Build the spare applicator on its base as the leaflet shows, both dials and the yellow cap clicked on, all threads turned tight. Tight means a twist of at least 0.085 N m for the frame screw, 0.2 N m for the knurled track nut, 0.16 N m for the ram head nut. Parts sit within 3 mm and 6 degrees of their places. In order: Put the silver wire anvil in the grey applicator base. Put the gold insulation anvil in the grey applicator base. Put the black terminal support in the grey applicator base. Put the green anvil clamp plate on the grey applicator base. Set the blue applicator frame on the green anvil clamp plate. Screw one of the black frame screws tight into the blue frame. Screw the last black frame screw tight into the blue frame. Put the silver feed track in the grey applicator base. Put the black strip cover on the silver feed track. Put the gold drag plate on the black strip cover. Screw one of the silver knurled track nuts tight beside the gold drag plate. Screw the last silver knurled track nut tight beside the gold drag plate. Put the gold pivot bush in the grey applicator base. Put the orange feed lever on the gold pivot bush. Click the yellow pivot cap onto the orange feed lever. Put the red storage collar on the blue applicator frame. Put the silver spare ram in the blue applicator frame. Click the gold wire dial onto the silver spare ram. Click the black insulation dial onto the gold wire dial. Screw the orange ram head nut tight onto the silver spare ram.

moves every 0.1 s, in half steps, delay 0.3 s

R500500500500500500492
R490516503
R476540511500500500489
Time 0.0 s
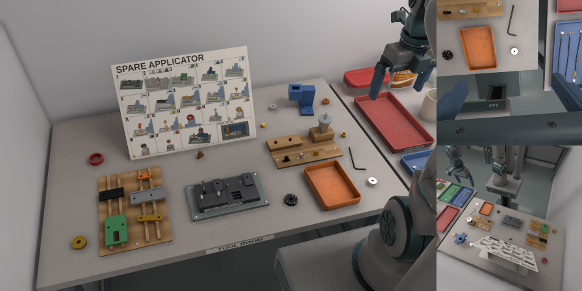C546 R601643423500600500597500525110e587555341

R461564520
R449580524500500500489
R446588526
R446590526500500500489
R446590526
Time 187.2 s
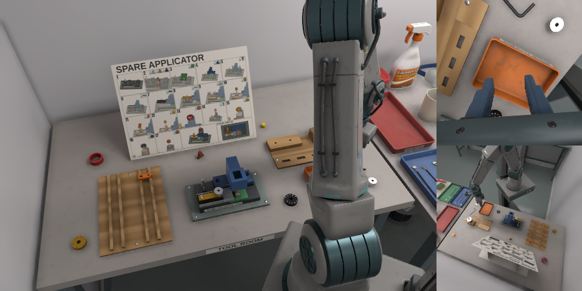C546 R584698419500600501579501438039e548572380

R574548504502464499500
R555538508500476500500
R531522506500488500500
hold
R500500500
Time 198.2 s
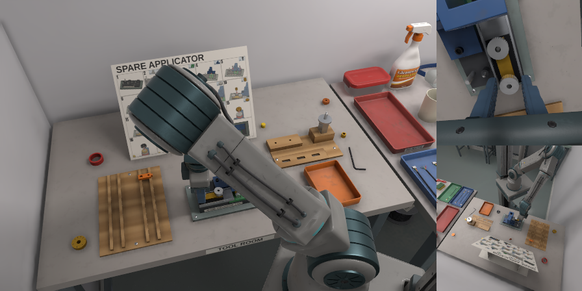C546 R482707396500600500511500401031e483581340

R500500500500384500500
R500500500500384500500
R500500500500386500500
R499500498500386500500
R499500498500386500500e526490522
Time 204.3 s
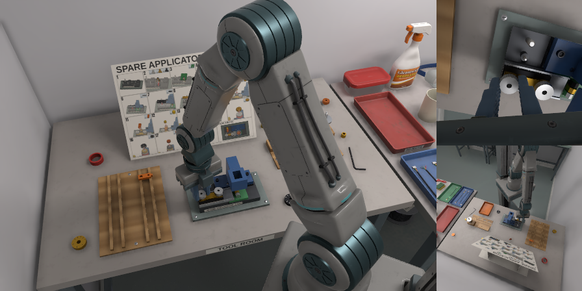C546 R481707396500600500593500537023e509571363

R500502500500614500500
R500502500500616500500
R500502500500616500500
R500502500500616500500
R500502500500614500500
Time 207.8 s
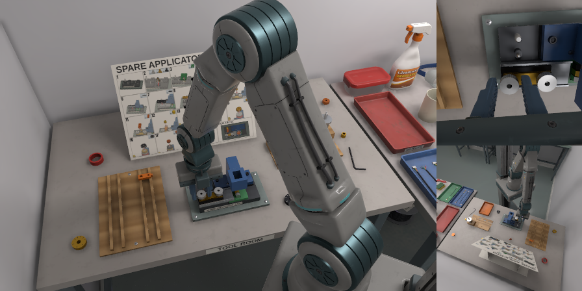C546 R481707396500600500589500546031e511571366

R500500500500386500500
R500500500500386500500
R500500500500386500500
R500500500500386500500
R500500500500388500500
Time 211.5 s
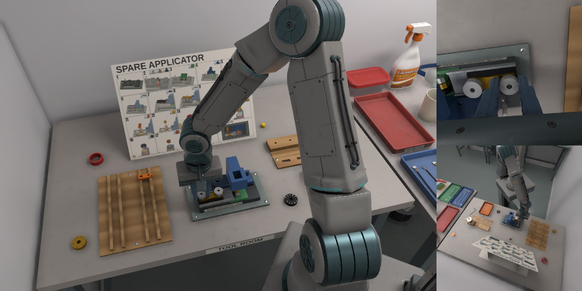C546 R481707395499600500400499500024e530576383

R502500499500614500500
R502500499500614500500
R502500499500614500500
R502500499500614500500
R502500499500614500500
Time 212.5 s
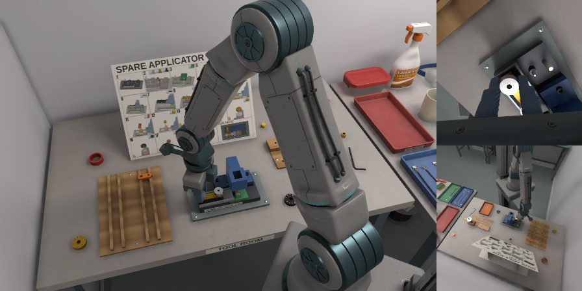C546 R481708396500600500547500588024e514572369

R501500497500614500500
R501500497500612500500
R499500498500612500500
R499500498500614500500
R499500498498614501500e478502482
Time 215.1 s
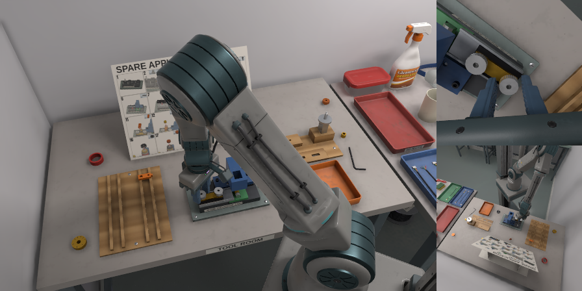C546 R482708396499600500460500409032e492575349

R500500500500386500500
R498500501500386500500
R497498499500386500500
R500498500500386500500
R502500499500388500500
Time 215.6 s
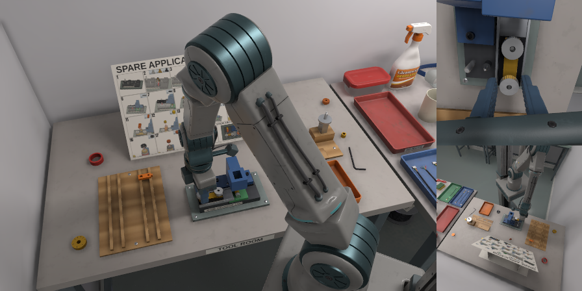C546 R481708396500600500557500418032e501573356

R502500499499388498500
R499500498499386498500
R500500500500386500500
R500500500500386500500
R502500499500386500500
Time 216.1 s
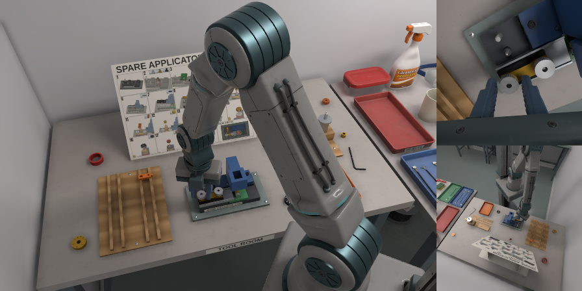C546 R481708396500600500600500507032e507572362

R500500500500386500500
R501500502500388500500
R500500500499388498500
R500500500499386498500
R500500500500386500500
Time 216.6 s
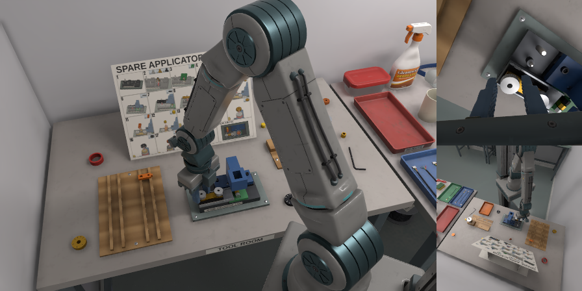C546 R481708396500600500546500589032e514572368

R502500499500386500500
R502500499500386500500e534508531
R500500500500386500500
R501500502500388500500
R500500500500388500500
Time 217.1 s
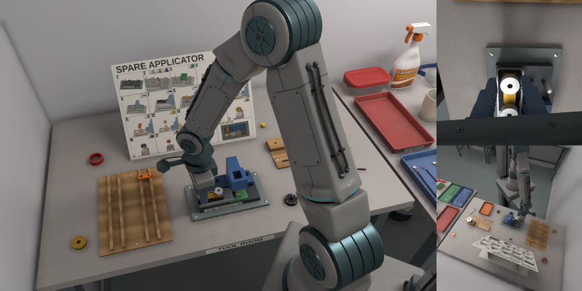C546 R481708395500600501448499585032e522573375

R500500500500386500500
R500500500500386500500
R500500500500386500500
R500500500500386500500
R501500502500386500500
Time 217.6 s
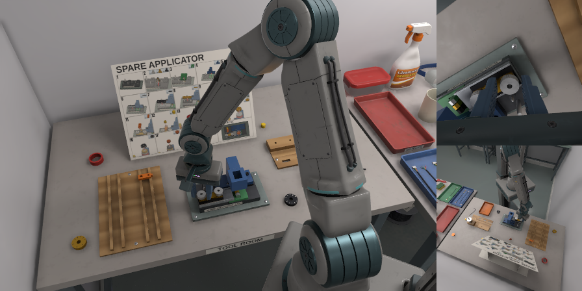C546 R481707395499600501400499500032e530576383

R500500500500386500500
R500500500500386500500e541530539
R500500500500386500500
R501500502500394500500
R500500500500432500500
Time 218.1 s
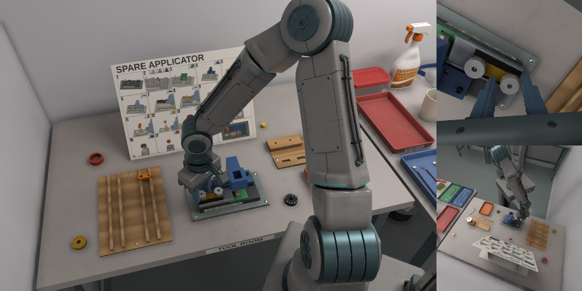C546 R481707395498600500449499414032e540582392

R499500498
R499500498500496500500
R499500498500500500468
R500500500
hold
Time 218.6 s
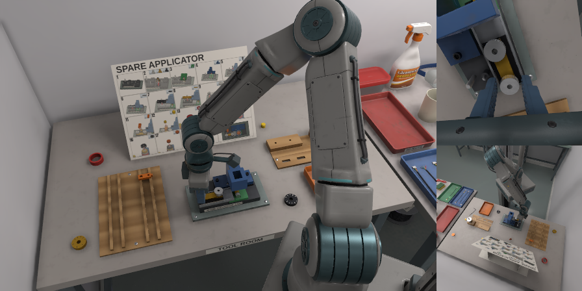C546 R481707396498600500497500400032e544586396

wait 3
R500500500500546500500
R500500500500592500500
R500500500500614500500
R500500500500614500500
R500500500500614500500
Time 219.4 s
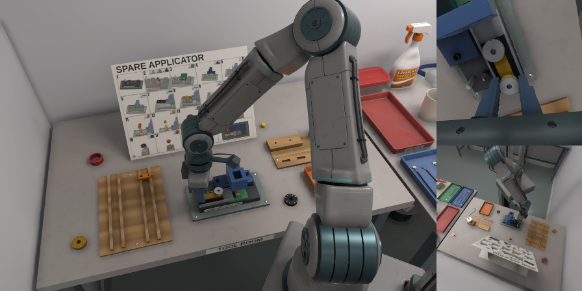C546 R481707396498600500476500403023e541583393

R500500500500614500500
R500500500500614500500
R500500500500614500500
R502500499500614500500
R502500499500614500500
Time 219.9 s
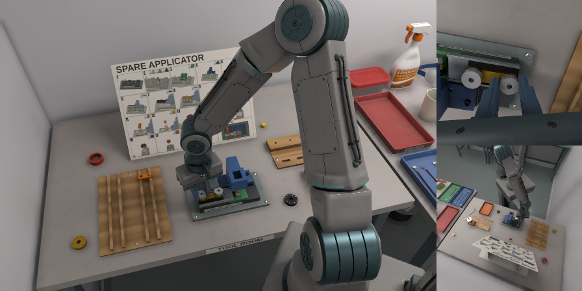C546 R481707395499600501405499470023e532577385

R502500499500614500500
R502500499500614500500
R502500499500614500500
R502500499500614500500
R502500499500614500500
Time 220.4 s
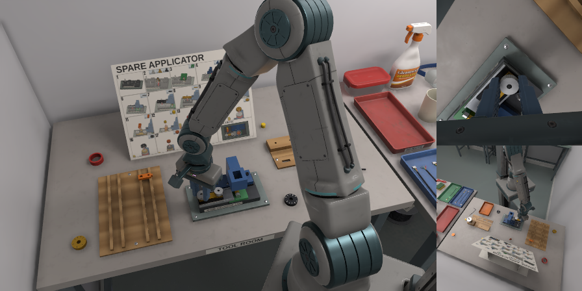C546 R481708396500600500425499566023e523573377

R502500499500614500500
R502500499500614500500
R502500499500614500500
R501500497500614500500
R501500497500614500500
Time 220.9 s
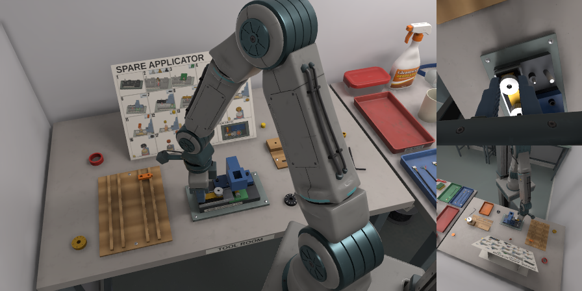C546 R481708396500600500518500598023e516572370

R501500497500614500500
R501500497500614500500
R501500497500614500500
R501500497498612501500e480502481
R499500498498612501500
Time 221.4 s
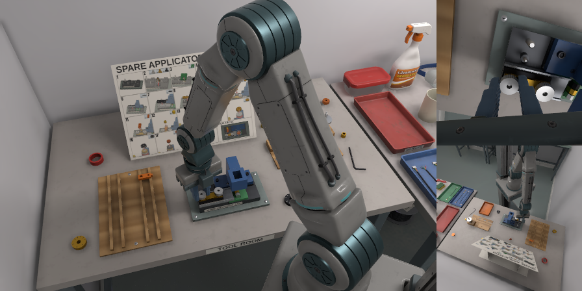C546 R481708396500600500593500536023e509571364

R499500498498614501500
R499500498500614500500
R499500498500614500500
R499500498500614500500
R500500500500616500500
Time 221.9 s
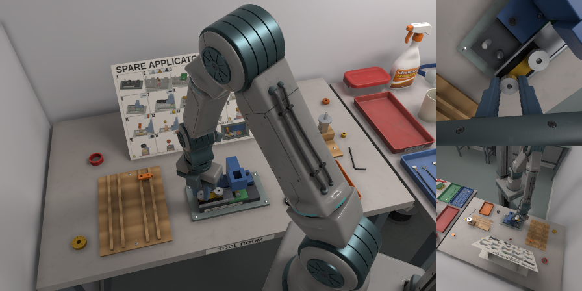C546 R481708396499600500572500431023e502572358

R500500500500616500500
R502502499500616500500
R502502499500616500500e474512474
R502502499500612500500
R500502500500572500500
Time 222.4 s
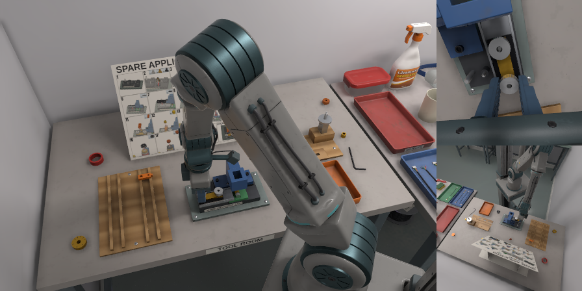C546 R481708396499600500490500400023e494574350

R500502500500528500500
R500502500500508500500
hold
hold
R500502500500510500500
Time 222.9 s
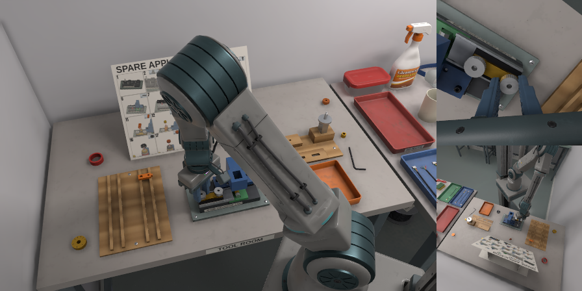C546 R481708396499600501435500424023e491576347

R500502500500516500500
hold
hold
hold
R500502500500504500510
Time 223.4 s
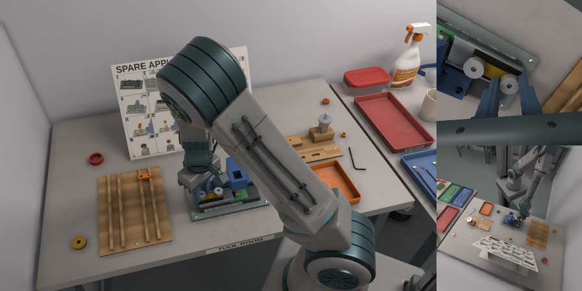C546 R481708396499600501430500428023e490576346

R500502500500504500508
hold
hold
R503486501500500500500
R503462501500498500500
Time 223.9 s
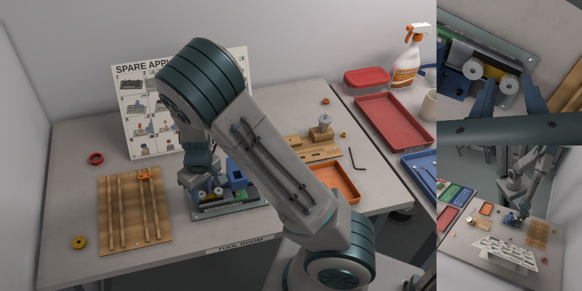C546 R481708396499600501429500430031e490577346

R509436504500496500500
R517414509501492502500
R536416523502490503500
R562436536502490503500
R580464549501490502500
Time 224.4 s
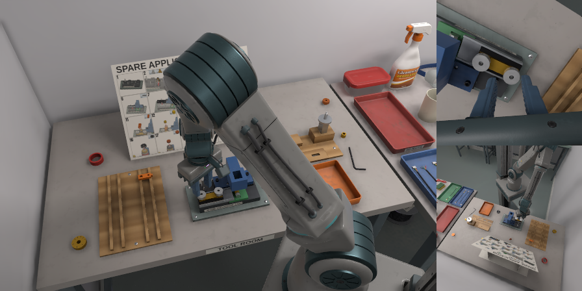C546 R483696397499600501431500428031e497570340

R589486555503490501500
R594496557503490501500
R596500556501490502500
R594500557501492502500
R592502556503492501500
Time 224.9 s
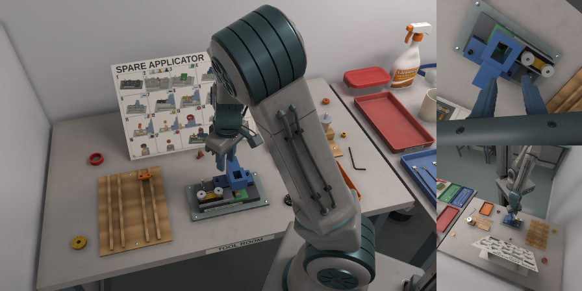C546 R503687409496600503438500421031e510565346

R592500556504490502500
R593500555502490503500
R594500557501490502500
R593500555503492501500
R593498555504492502500
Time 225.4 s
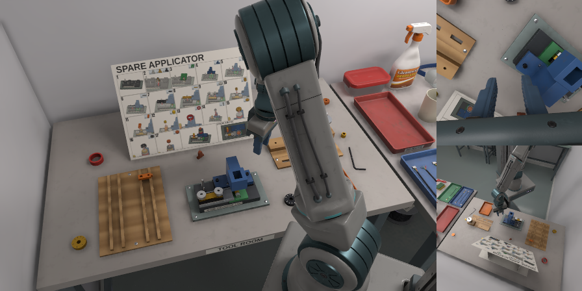C546 R530687425493600504446500416031e517566360

R593498555502490503500
R594500557501490502500
R592502556501492502500
R593500555503492501500
R593498555504490502500
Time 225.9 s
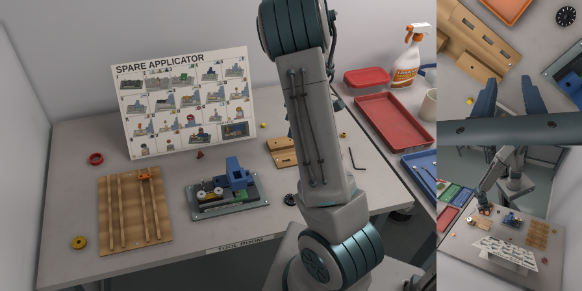C546 R552687438491599505452500412031e526572376

R593500555502490503500
R593500555502492503500
R593502555501492502500
R593506555503490501500
R584526551504490502500
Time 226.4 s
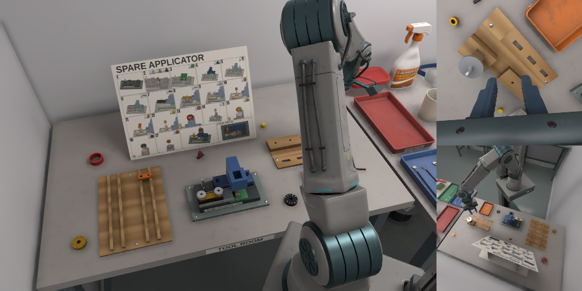C546 R576687453488599505459500409031e539581391

R570554543502490503500
R552580530502490503500
R530596520502490503500
R515594510501492502500
R507578505503494501500
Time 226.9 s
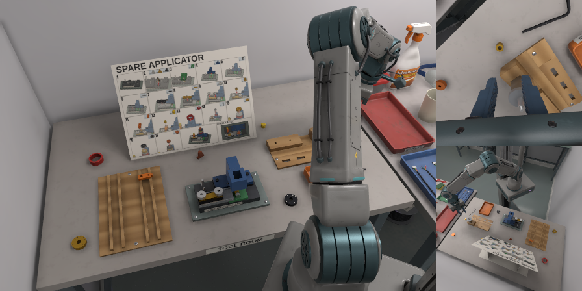C546 R596697465485599505468500405031e555596404

R505550502503496501500
hold
R500504500
hold
hold
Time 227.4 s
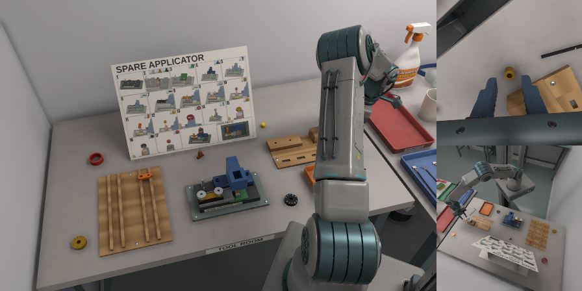C546 R599714466483598505473500404031e560606409

R497518502
R494536501499500498500
R493538499
R496526500
R497512499
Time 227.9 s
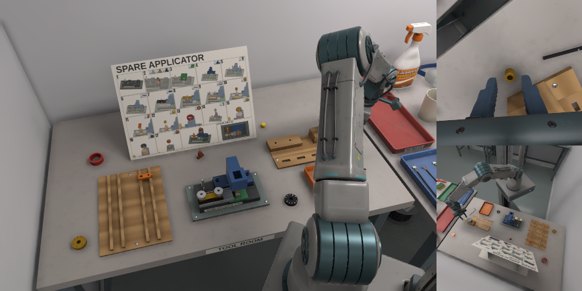C546 R598718467483598505473500404031e560608410

hold
hold
R500500500500500500469
hold
R500500500
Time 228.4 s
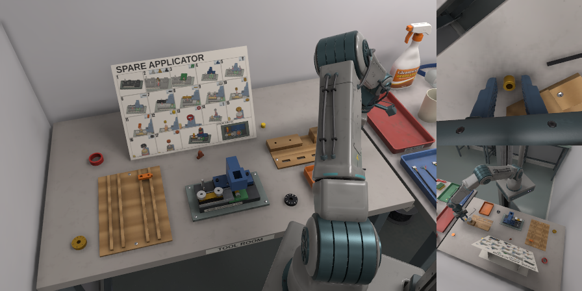C546 R597721467484599505473500404031e560610411

hold
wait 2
R500478500
R500454500500496500500
R498428497500484500500
R495414496500470500500
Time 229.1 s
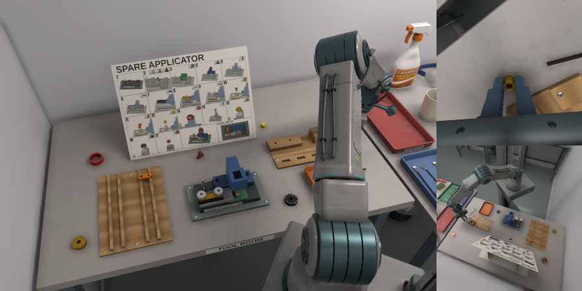C546 R597720467484599505473500404014e560609411

R493400495500460500500
R490394494498456501500
R482394489498452501500
R471402485500448500500
R445430472500446500500
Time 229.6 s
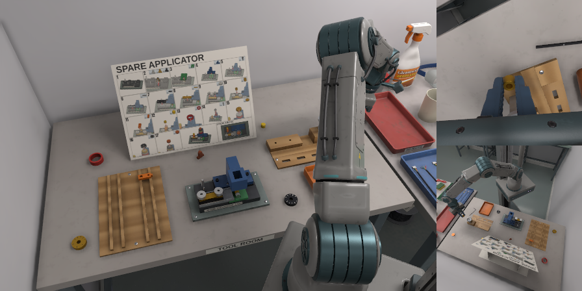C546 R596697466483599501499500400014e558597404

R420458460500446500500
R405482455498450501500
R402494452498454501500
R403500451500454500500
R402500452500454500500
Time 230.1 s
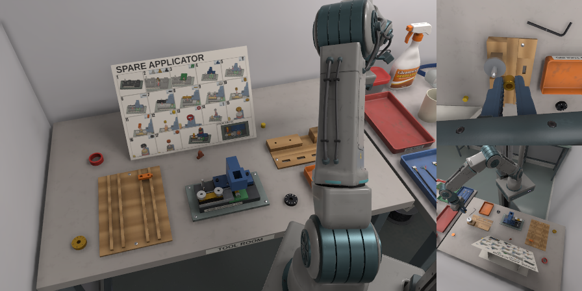C546 R580681458485599493545501411014e550584394

R402500452500454500500
R402500452500456500500
R402500452500456500500
R403500454498456501500
R403500454498454501500
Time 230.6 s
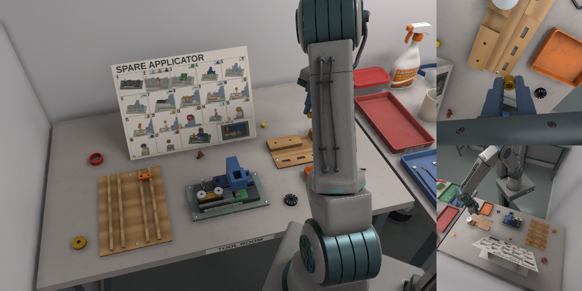C546 R555681445489599488577501436014e539574382

R404500453500454500500
R403498451500454500500
R402498452500456500500
R403500454498456501500
R403500454500454500500
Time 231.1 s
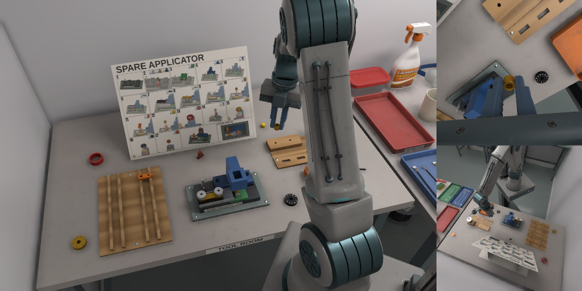C546 R529681433495599484596501472014e531569373

R403500454500454500500
R403500454500454500500
R404502456498456501500
R405508455498454501500
R415530459500450500500
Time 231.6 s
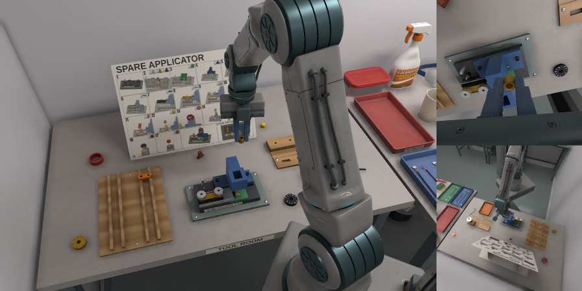C546 R504681421502599484599500513014e524567366

R426554466500446500500
R448580477500448500500
R469590486500454500500
R486576492501468502500
R492552498501480502500
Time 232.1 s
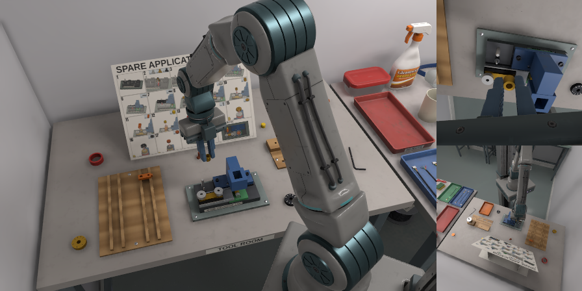C546 R483691411509599486583500556014e513571367

R497532499500490500500
R500522500
R500510500
hold
hold
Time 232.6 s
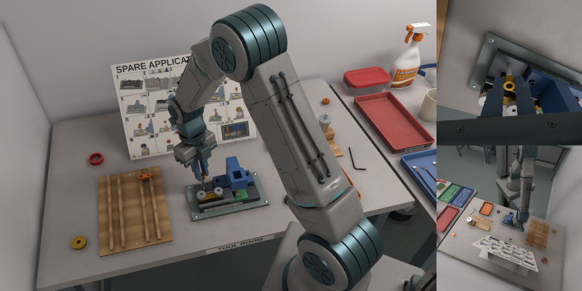C546 R481705410512599487572500569014e507578373

R500502500
R501506502
R501512502
R500518500
R500526500
R500532500
